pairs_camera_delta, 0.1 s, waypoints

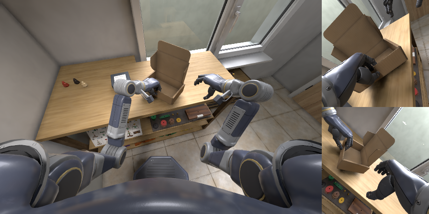R 207 -87 554, -14 27 95, -43 -88 19, 72, tips 15 3 124, 21 90 126, 4 90 126, -13 91 122, -27 93 108. L -28 -84 639, 17 35 92, -62 76 -18, 0, tips 18 -44 122, 27 -56 125, 5 -55 124, -12 -55 121, -27 -56 109. Base. Head 0 58. Camera 1377, 0 -53 -85

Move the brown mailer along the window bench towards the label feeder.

R: position x=+0 y=+0 z=+0 rotation rx=+0.0 ry=-0.1 rz=+0.1 grip=+1 thumb thumb_x=+0 thumb_y=+0 thumb_z=+0 index index_x=+0 index_y=+0 index_z=+0 middle middle_x=+0 middle_y=+0 middle_z=+0 ring ring_x=+0 ring_y=+0 ring_z=+0 little little_x=+0 little_y=-1 little_z=+0 | L: position x=+1 y=+0 z=-1 rotation rx=+0.1 ry=+0.0 rz=+0.0 thumb thumb_x=-1 thumb_y=-24 thumb_z=-12 index index_x=-8 index_y=+20 index_z=-11 middle middle_x=+0 middle_y=+6 middle_z=-3 ring ring_x=+1 ring_y=+3 ring_z=-2 little little_x=+0 little_y=+1 little_z=+0 | base forward=+13 left=+46 turn_left=-2.4 | head pan=-0.1 tilt=-0.1
